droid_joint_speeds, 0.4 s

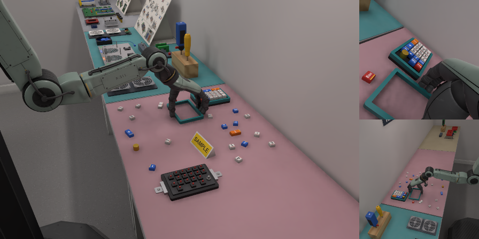R joints -35 9 92 -2 -64 3, 535 340 22, 0 0 -100, 84 54 0, 91, tips 21 3 149, 27 113 150, 5 113 150, -17 112 145. Torso joints 764. Base. Camera 647 -620 603, -12 83 -54, 99 14 0

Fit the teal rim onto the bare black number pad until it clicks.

[0.09, -0.11, 0.42, -0.29, -0.35, 0.46, 0.34, -0.003, -0.001, -0.002, 0.001, -0.003, 0.000, 0.000, 0.000, 0.000, 0.000, 0.000, 0.000, 0.000, 0.000, 0.000, 0.000]
